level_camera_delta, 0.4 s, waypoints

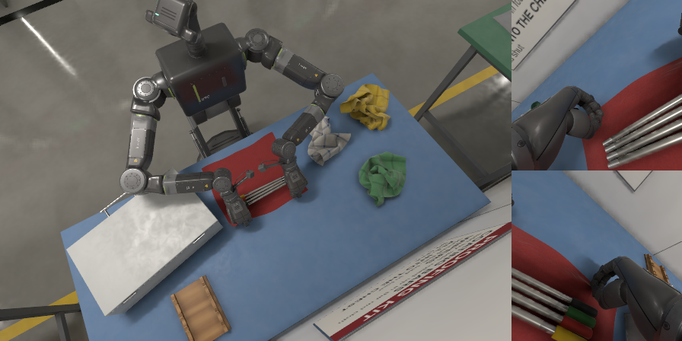R -116 1156 273, 1 100 -2, 47 -2 -88, 0, tips 16 48 119, 22 57 124, 6 53 121, -10 40 61, -21 39 56. L 79 1156 378, 0 100 -1, -47 1 88, 0, tips 16 -48 119, 22 -56 123, 5 -53 121, -10 -40 62, -21 -39 56. Base. Camera 2019, -6 92 38, 100 6 0

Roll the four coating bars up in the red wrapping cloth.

R498500502501500501500t501512494i499490497m500493498r500501496l500500497 L498500502t498508506i501499502m501500504r500500504l500500504 B500500500
